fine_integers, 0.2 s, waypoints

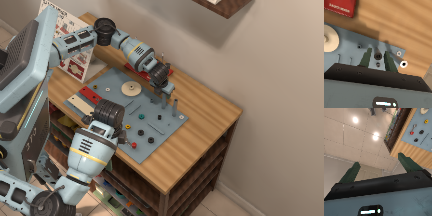R 418 -112 398, 0 1 -100, 0 100 1, 110. L 529 429 110, 14 28 -95, 90 -45 0, 36. Base. Camera 626 -758 1450, -6 63 -77, 99 15 5
41757,-11167,39777,55,31398,82,11000,52923,42911,11033,-25089,-15530,-3974,3576,0,0,0

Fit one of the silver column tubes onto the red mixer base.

41761,-11166,39765,54,31401,82,11000,52912,42904,11042,-25095,-15529,-3968,1076,-3,-7,2
